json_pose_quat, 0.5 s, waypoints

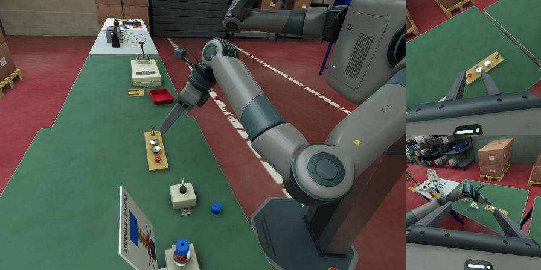R 467 -24 466, 47 71 -53, 66 -68 -33, 128. L 712 156 145, 54 -12 -83, -20 -98 1, 45. Camera 632 749 496, -5 -84 -54, -100 1 6
{"right": {"position": [0.467, -0.024, 0.466], "rotation": [0.309, -0.836, -0.254, -0.375], "gripper": 0.128}, "left": {"position": [0.712, 0.156, 0.145], "rotation": [0.034, 0.953, -0.096, 0.286], "gripper": 0.045}}

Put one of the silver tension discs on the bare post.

{"right": {"position": [0.467, -0.025, 0.466], "rotation": [0.310, -0.836, -0.255, -0.375]}, "left": {"position": [0.768, 0.070, 0.078], "rotation": [0.031, 0.952, -0.116, 0.280]}}
